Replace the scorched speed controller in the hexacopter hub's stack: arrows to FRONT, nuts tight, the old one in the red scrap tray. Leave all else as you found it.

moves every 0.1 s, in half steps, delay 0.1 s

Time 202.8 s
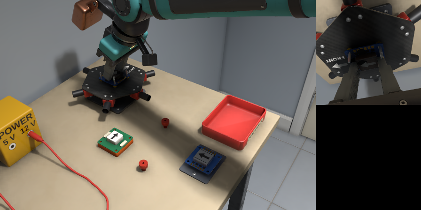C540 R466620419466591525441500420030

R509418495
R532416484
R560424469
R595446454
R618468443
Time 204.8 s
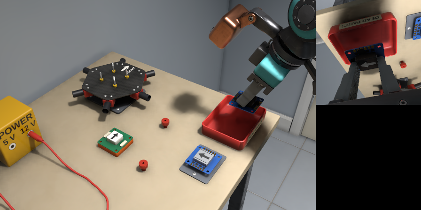C540 R540618385466591525441500419030

hold
hold
hold
hold
R491506505
R480516514
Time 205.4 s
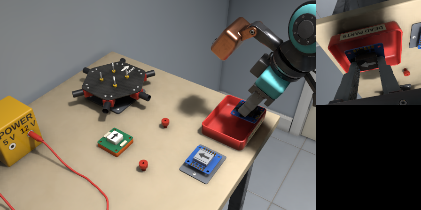C540 R540621384466591525441500420030

R473536521
R471552522
R480558516
R489554507
R496542501
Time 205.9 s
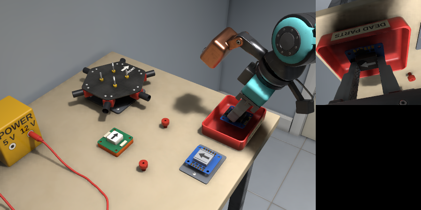C540 R536630388466591525441500420030

R500528498
R500516498
hold
hold
hold
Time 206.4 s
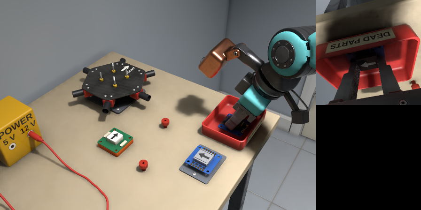C540 R535634388466591525441500420030

hold
R500498500500500500510
hold
hold
hold
R502486498
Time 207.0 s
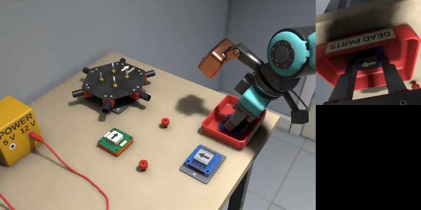C540 R535634388466591525441500420040

R502468498
R501444496
R499422494
R487414476500500500519
R471418446
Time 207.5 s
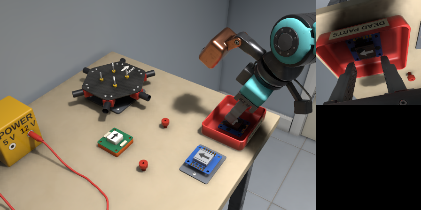C540 R535625387466591525441500420050

R451434411
R436460385
R430484374
R430504374
R441522394
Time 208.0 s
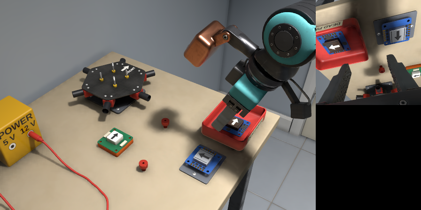C540 R524617368467591525440501420059

R459536426
R477538459
hold
hold
hold
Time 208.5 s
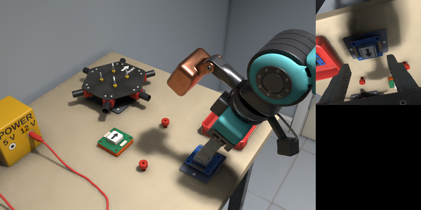C540 R519623359467591525440500420059

R502500498500502500500
hold
hold
hold
hold
R498510502500500500484
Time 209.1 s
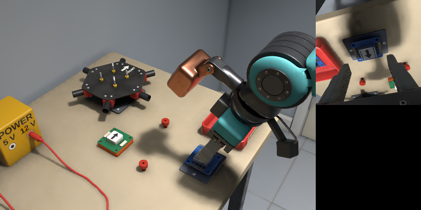C540 R519623359467591525440500420059

R493522505
R487536510500498500500
R484542512
R484540512
R489534511
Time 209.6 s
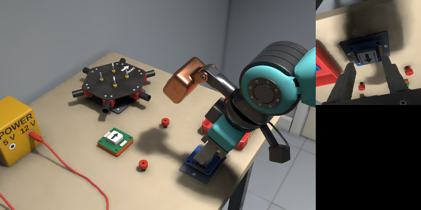C540 R516629360467591525440500420043

R493522507
hold
hold
hold
hold
R500498500500500500481
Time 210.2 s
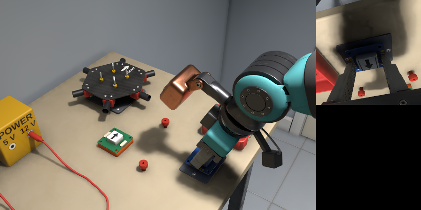C540 R515632361467591525440500420043

hold
hold
hold
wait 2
R502478498
R500454500
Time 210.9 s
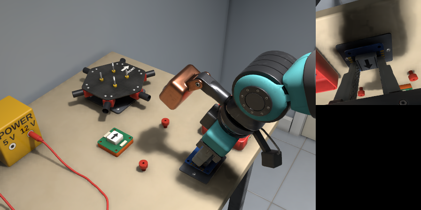C540 R515632361467591525440500420030

R498420502498502500500
R493394509498508500500
R478380527494522499500
R461380549490538497500
R440400575487556494500
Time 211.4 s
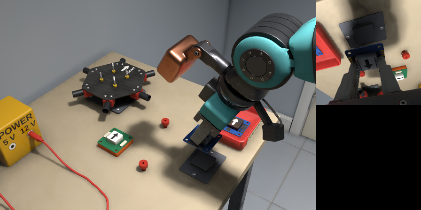C540 R513614364469592525434499425030

R423426595485572492500
R412456608487582490500
R407478615491590491500
R406492617495592491500
R406496619499594492500
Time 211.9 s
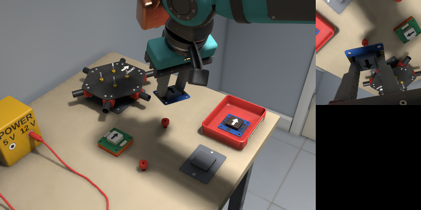C540 R496605384489595528405498468030

R404498619503594492500
R404498619507594493500
R404498619513594494500
R405500615517590494500
R414516606519584496500
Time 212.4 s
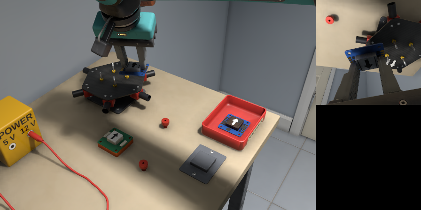C540 R478604407512594532404502529030

R424536591519572496500
R449550564512550498500
R471552535508528499500
R490538515
hold
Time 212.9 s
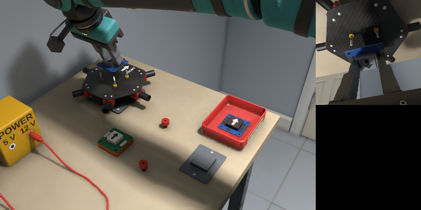C540 R467613419525591533419500559030

hold
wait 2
R502498498
hold
R502502498
R502504496
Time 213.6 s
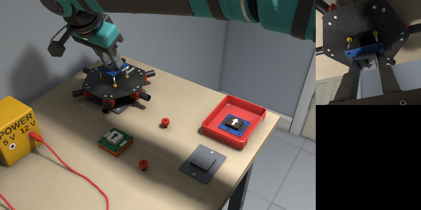C540 R467614419524591533419500559030

R502508498
R502510498
R502512498
R502514498
R502514498
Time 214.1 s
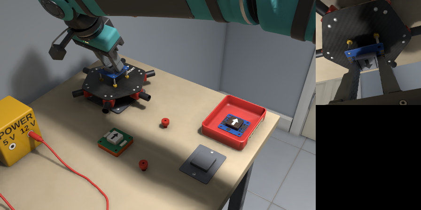C540 R468616419524591533419500559030

R502514498
R502514498
R500514498
R500514498
R500514498
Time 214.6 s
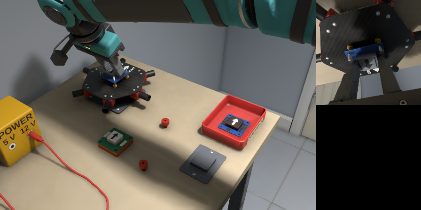C540 R468620419524591533419500559030

R502512498
hold
hold
hold
R502500500500500500511
hold
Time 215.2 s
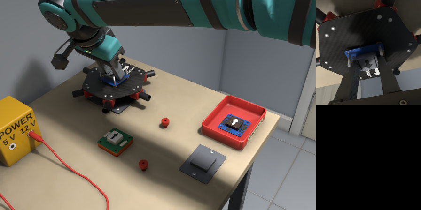C540 R468621419524591533419500559030

hold
hold
R500490498
R500476498
R500456498
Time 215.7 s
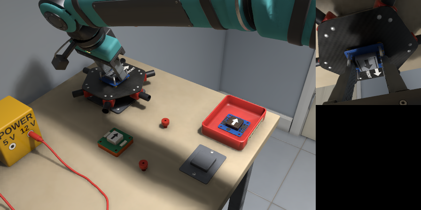C540 R468621419525591533419500559041

R502436498500498500500
R504422488498490500500
R507418465492466501500
R510426435485438504540
R512448409483412506540
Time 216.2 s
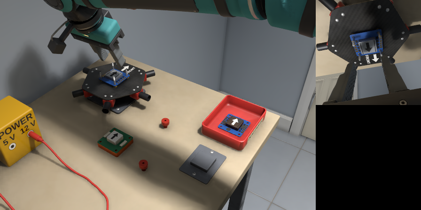C540 R468608415520592533412502548051

R516470389485394508536
R516488379489384509500
R516498375495378509500
R516506373503376510500
R516522375511378511500
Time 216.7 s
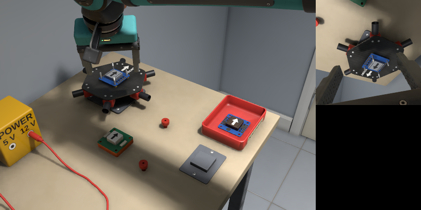C540 R471605394491595531403499476087

R515546381517386512500
R514570395519400512500
R510592419517424510500
R509600445513448508500
R506588469
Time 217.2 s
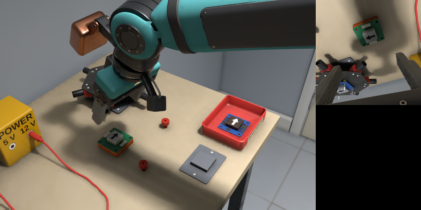C540 R473618375467590527436499423087

R504568484504486502500
R503538492
hold
hold
hold
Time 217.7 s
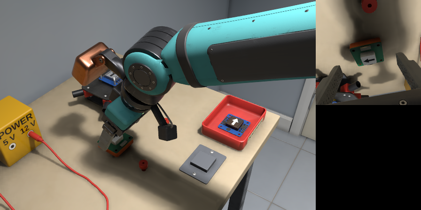C540 R473627373464589527441500419087

hold
R498510504500500500484
R493520507
R487534510
R484540512
R484540512
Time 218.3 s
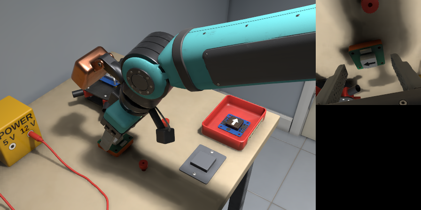C540 R472631374464589527441500419071

R489534511
R493522507
hold
hold
hold
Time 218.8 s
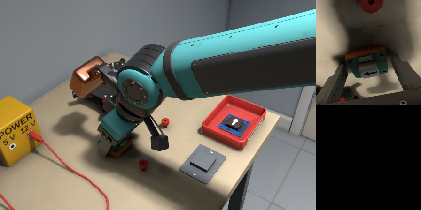C540 R470636376464589527441500419071

hold
R500498498500500500479
hold
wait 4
R502480500
R502458500
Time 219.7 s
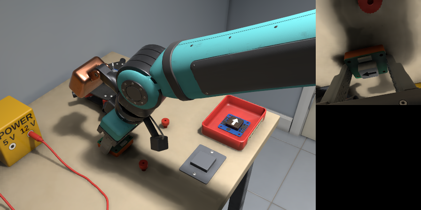C540 R470636376464589527441500419055

R502428502
R501404506
R499386522
R499378540
R497384568
